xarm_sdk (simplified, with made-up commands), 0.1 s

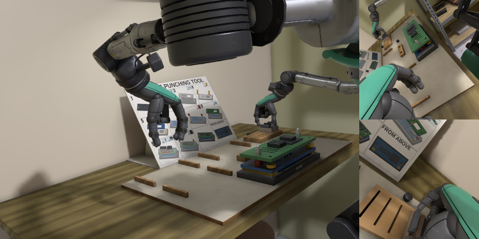R 613 -407 868, 4 0 -100, 100 -2 4, 32, tips 15 15 124, 15 80 126, 6 43 74, -10 40 66, -21 39 59. L 407 313 1001, 0 0 -100, 1 100 0, 48, tips 15 -15 124, 23 -78 125, 7 -78 126, -10 -40 66, -21 -39 59. Base. Camera -152 800 1178, 71 -67 -18, -70 -71 -9
right.set_servo_cartesian([612.9, -407.4, 867.8, 177.9, 0.2, 89.0])
right.set_gripper_position(281)
right.move_thumb(15.1, 14.7, 124.4)
right.move_index(15.4, 79.6, 125.6)
right.move_middle(6.5, 43.4, 73.8)
right.move_ring(-9.5, 40.3, 65.9)
right.move_little(-20.9, 38.7, 59.3)
left.set_servo_cartesian([407.1, 312.6, 1001.3, 180.0, -0.3, 179.7])
left.set_gripper_position(426)
left.move_thumb(14.9, -15.2, 124.3)
left.move_index(23.5, -78.1, 125.4)
left.move_middle(6.8, -78.4, 125.6)
left.move_ring(-9.7, -40.1, 66.2)
left.move_little(-21.4, -39.4, 59.3)
base.move(0.0, 0.0, 0.0)

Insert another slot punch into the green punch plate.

right.set_servo_cartesian([613.0, -407.3, 867.9, 177.9, 0.2, 89.1])
right.set_gripper_position(208)
right.move_thumb(15.1, 19.7, 124.4)
right.move_index(15.4, 72.8, 125.6)
right.move_middle(6.5, 43.4, 73.9)
right.move_ring(-9.6, 39.8, 65.4)
right.move_little(-20.6, 38.7, 59.3)
left.set_servo_cartesian([407.2, 312.6, 1001.2, 180.0, -0.3, 179.7])
left.set_gripper_position(427)
left.move_thumb(14.8, -15.5, 124.3)
left.move_index(23.5, -78.5, 125.4)
left.move_middle(6.8, -78.6, 125.4)
left.move_ring(-9.8, -40.3, 65.6)
left.move_little(-21.6, -39.5, 59.4)
base.move(0.1, 0.0, 0.0)
